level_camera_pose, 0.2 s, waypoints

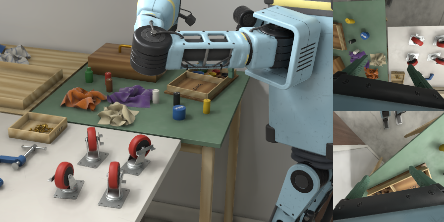R 288 788 1952, 0 100 0, -70 0 -71, 110. L -21 593 1597, -12 99 8, -51 1 -86, 110. Base. Camera 1748, 0 44 90, 100 -1 0
R572697738500600500430500429110 L495648649488599508449501414110 B500500500

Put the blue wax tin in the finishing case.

B504504500
